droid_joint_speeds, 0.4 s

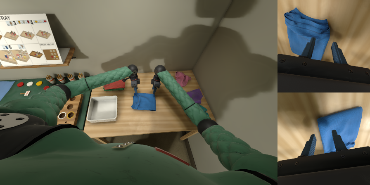R joints 32 13 -48 85 45 -104 -56, 702 12 871, -25 8 -97, -95 -23 22, 44. L joints 37 39 -61 96 66 -85 -32, 672 169 870, -19 -18 -96, 96 17 -23, 44. Torso joints 932. Base. Camera 134 19 1678, 53 12 -84, 23 -97 0

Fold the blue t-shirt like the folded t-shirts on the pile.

[-0.04, -0.01, -0.02, -0.05, -0.04, 0.09, 0.01, 0.68, -0.02, -0.07, -0.04, -0.08, -0.06, 0.05, -0.04, 0.62, 0.000, 0.000, 0.000, 0.000]
